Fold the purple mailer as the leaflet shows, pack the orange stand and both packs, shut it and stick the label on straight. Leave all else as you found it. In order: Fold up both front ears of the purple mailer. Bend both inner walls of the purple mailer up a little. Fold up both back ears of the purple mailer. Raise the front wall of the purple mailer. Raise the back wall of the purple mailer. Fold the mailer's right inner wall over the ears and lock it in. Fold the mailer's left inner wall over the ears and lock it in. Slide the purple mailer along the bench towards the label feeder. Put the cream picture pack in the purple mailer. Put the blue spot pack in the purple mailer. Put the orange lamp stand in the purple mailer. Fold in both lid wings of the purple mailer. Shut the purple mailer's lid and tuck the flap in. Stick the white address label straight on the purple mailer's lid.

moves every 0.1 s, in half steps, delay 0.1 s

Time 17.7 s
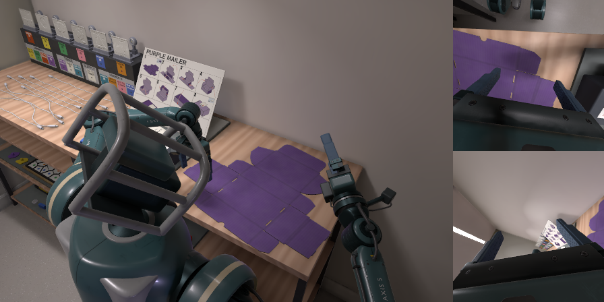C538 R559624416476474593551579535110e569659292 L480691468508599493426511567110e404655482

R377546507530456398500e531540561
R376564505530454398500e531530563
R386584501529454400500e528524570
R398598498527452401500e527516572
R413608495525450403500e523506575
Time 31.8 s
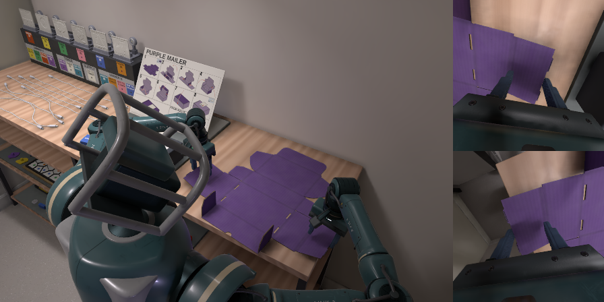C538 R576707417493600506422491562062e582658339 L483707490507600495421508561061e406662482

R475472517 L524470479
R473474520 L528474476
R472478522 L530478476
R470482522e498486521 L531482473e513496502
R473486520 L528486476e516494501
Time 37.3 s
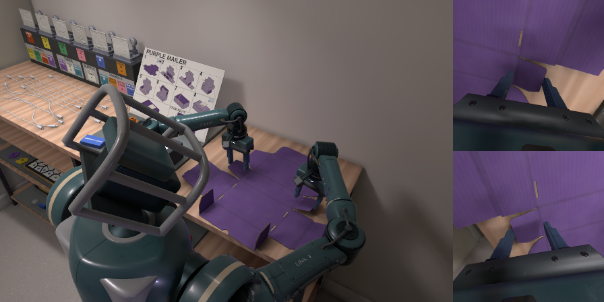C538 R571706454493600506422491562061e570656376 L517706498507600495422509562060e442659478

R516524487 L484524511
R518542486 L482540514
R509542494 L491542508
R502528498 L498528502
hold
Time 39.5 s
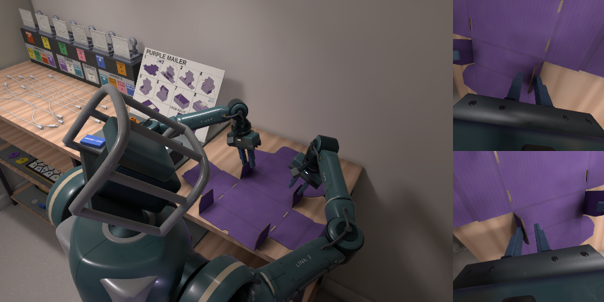C538 R561701462472594522427465558021e570661375 L526701489527594478427535558019e441663478

R475520519514500518500 L526522478486500482500
R475532519508500509500 L526532478
R475540519 L523538481
R481540516 L518540486
R490534510 L511534492
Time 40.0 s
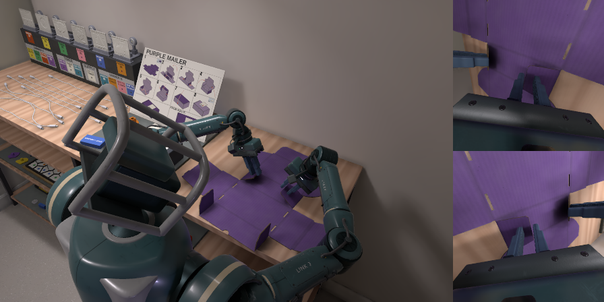C538 R555708467463588530431453555020e569667376 L533708484536588471431547555019e443669477

R495520505 L505520497
L502508498
hold
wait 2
R502500500 L500500500
R514466489495500497500 L488468511503500504500
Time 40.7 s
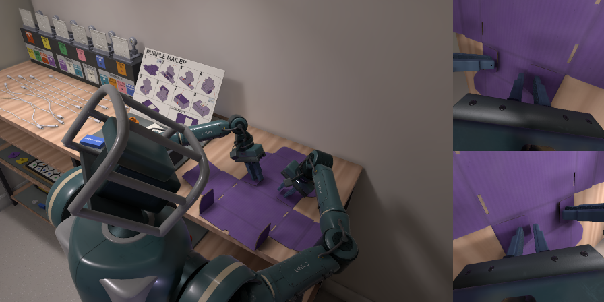C538 R554711467464588530431453555020e568668376 L534711484537589471431547555019e443670476

R530428476492500489500 L472430522508500509500
R540416465486500480500 L458416533514500518500
R541434459483500475508 L455432532517498523511
R521466453488504470500 L464460513510488518500
R495490446499506465500e530474445 L471480489502478510500
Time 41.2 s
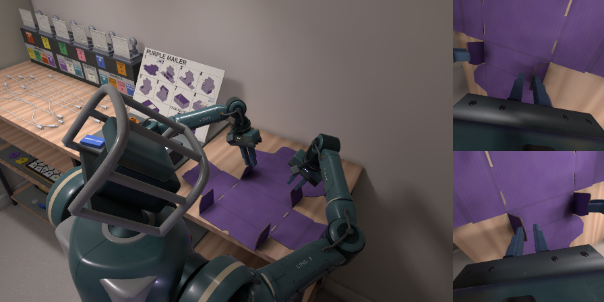C538 R562695460478595520425470559026e571656373 L525695490525595481425532558027e441658478

R478508441507506464500 L478492472496470503500
R469518439511506465500 L482498463491466498500
R459536437514504469500 L484500460491464496500
R450548437514504471500 L484500462491464496500
R448556435514502471500 L484500462491464496500
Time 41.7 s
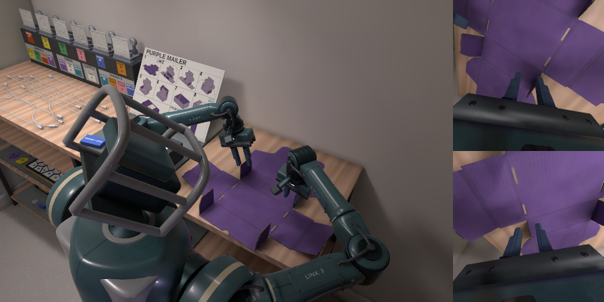C538 R554700444510595529422489562028e578655357 L520693482530594484411534532030e430660481

R451554441515502472500 L484502462489464498500
R468534462511502482500 L484500462489464498500
L484500462491464496500
L483500465491464496500
L482500463491464498500
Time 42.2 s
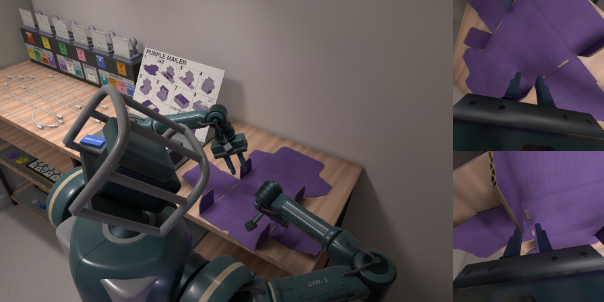C538 R546709433526589537422496562028e579658354 L516693471538592488408538498030e422662482

L484500462491464498500
L482502463491466498500
L483500465489466496500
L483500465489464496500
L484500462491464498500
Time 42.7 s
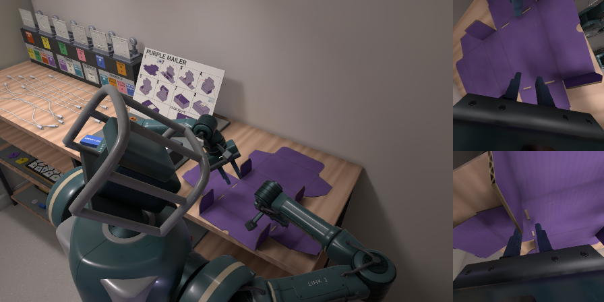C538 R546709434525589537422496562028e579658354 L511693462544590494415540466030e416663483

L484500462491464498500
L483500465491464496500
L483502469491466498500
L490502480494478499500
L496500491
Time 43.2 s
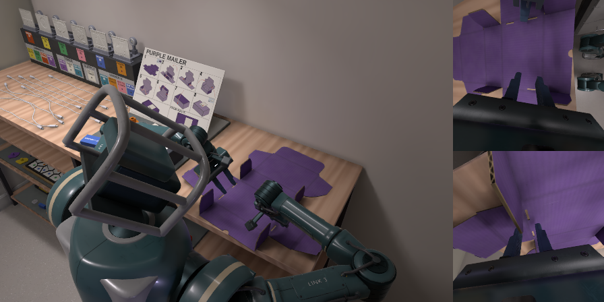C538 R546709434525589537422496562028e579658354 L507693452547588502431538438030e415663483

hold
hold
L493500487498486498500
L486500470493472497500e506492499
L482500463491464496500
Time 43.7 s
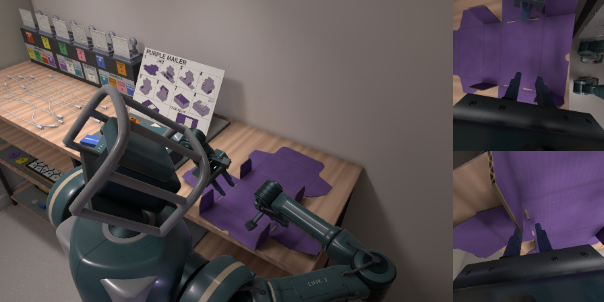C538 R546709434525589537422496562028e579657354 L505694450548588504437537432030e416663483

L483500467491466498500
L487502478496478499500
hold
hold
hold
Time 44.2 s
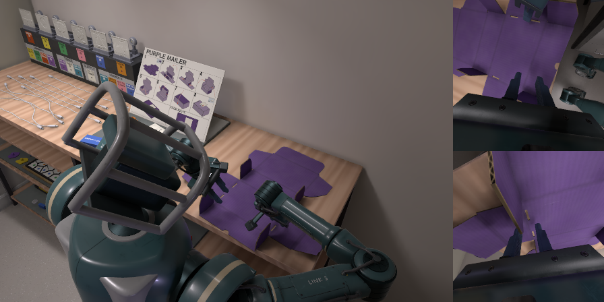C538 R546709433525589537422496562028e579657354 L502693444548587510453536419030e418662483

R483500479509500494494
R465500456516500487487
R459500447519500482500
R462500453519502484500
R470500461516502487500
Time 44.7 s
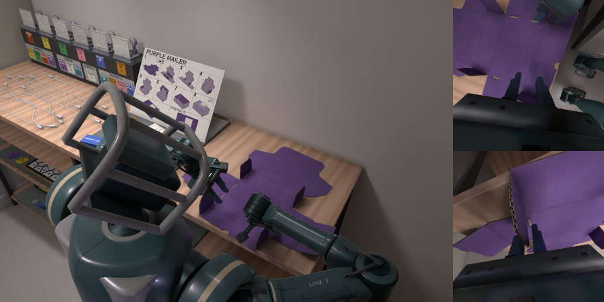C538 R540709425534582547422497562015e580659352 L503693444548587510452535420030e418662483

R478500472511500492500
R487500486
hold
hold
R500500500500500500485
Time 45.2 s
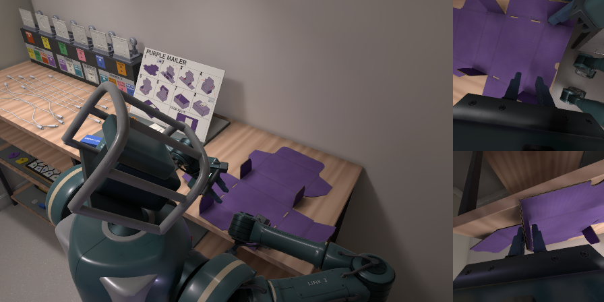C538 R535709420538577552422496562015e579660353 L503693444548587510452535420030e418662483

R500500500
hold
hold
hold
hold
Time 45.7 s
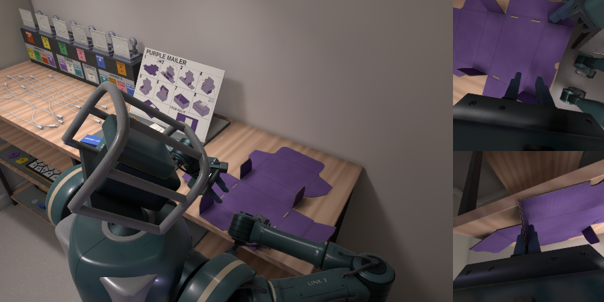C538 R535709420538577552422496562002e579660353 L503693444548587510452535420030e418662483

R502500502498500500500
R505500503487500509500
R505498505475500517500
R507498507470500522500
R506500507470502524500
R505500505471502526500
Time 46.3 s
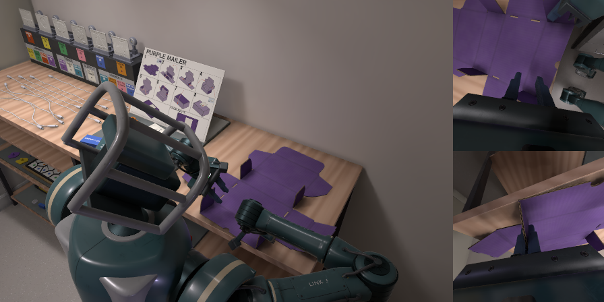C538 R537708421527588538422497562002e580657352 L502693444548587510452536420030e418662483

R505500505468500525500
R505502505468500525500
R505502505468500525500
R507504505468500525500
R507504507468500525500 L505502495500502500500
